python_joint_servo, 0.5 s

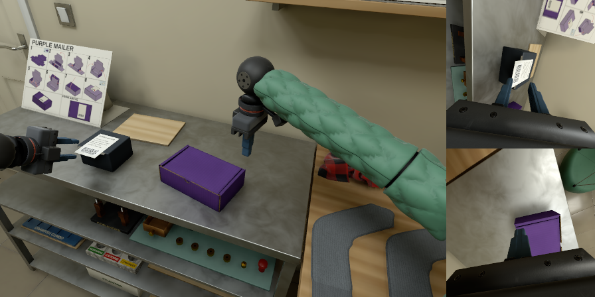R joints 98 25 -82 89 97 -101 -13, 821 -11 148, 0 0 -100, -98 22 0, 0. L joints 106 89 -99 135 46 -57 -30, 671 454 117, 86 1 -51, 51 0 86, 33. Torso joints 470. Base. Camera 242 -136 563, 78 26 -57, 35 -94 5
right.servo_j([1.712, 0.441, -1.425, 1.547, 1.691, -1.768, -0.223])
right.gripper.move(0.000)
left.servo_j([1.855, 1.559, -1.734, 2.362, 0.811, -0.990, -0.530])
left.gripper.move(0.033)
torso.move(0.470)
base.move(0.000, 0.000, 0.000)

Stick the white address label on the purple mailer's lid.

right.servo_j([1.711, 0.441, -1.426, 1.546, 1.691, -1.768, -0.224])
left.servo_j([1.751, 1.561, -1.800, 2.382, 0.377, -0.876, -0.251])
left.gripper.move(0.030)
